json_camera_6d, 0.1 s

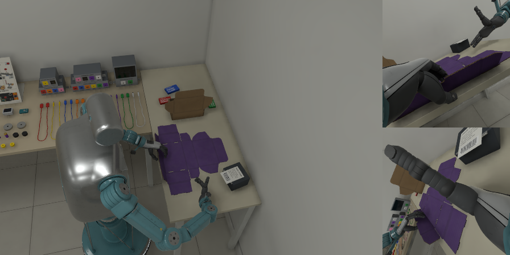R 3 300 1694, -77 -50 39, 52 -14 84, 89, tips 122 2 32, 21 106 124, 4 106 125. L -182 176 1851, 35 77 53, -93 35 10, 38, tips 16 -20 125, 21 -74 125, 4 -73 125. Base. Camera 2387, 6 -63 -78
{"right": {"position": [0.003, 0.300, 1.694], "rotation": [0.363, -0.855, -0.370, 0.518, -0.145, 0.843], "gripper": 0.089, "thumb": [0.122, 0.002, 0.032], "index": [0.021, 0.106, 0.124], "middle": [0.004, 0.106, 0.125]}, "left": {"position": [-0.182, 0.176, 1.851], "rotation": [0.105, 0.532, -0.840, -0.932, 0.348, 0.104], "gripper": 0.038, "thumb": [0.016, -0.020, 0.125], "index": [0.021, -0.074, 0.125], "middle": [0.004, -0.073, 0.125]}, "base": [0.000, 0.000, 0.000]}

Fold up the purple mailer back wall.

{"right": {"position": [0.018, 0.309, 1.707], "rotation": [0.589, -0.745, -0.313, 0.425, -0.044, 0.904], "gripper": 0.088, "thumb": [0.122, 0.000, 0.031], "index": [0.021, 0.106, 0.124], "middle": [0.004, 0.107, 0.125]}, "left": {"position": [-0.182, 0.176, 1.851], "rotation": [0.104, 0.532, -0.840, -0.931, 0.349, 0.105], "gripper": 0.038, "thumb": [0.016, -0.020, 0.125], "index": [0.021, -0.073, 0.125], "middle": [0.004, -0.073, 0.125]}, "base": [0.000, 0.000, 0.000]}
